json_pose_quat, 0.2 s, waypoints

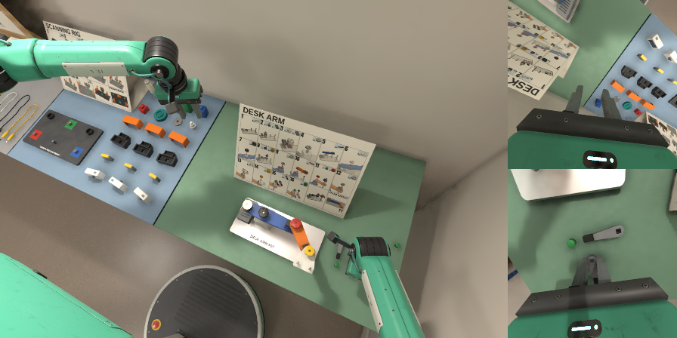R 478 -469 13, 0 0 -100, 100 4 0, 17. L 624 115 321, 0 0 -100, -39 92 0, 37. Base. Camera 291 -330 968, 34 27 -90, 43 -90 -11
{"right": {"position": [0.478, -0.469, 0.013], "rotation": [0.002, -0.693, -0.721, 0.001], "gripper": 0.017}, "left": {"position": [0.624, 0.115, 0.321], "rotation": [0.001, 0.197, -0.980, 0.001], "gripper": 0.037}, "base": [0.000, 0.000, 0.000]}

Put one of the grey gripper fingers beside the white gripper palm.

{"right": {"position": [0.477, -0.468, 0.026], "rotation": [0.003, -0.699, -0.715, 0.001], "gripper": 0.000}}
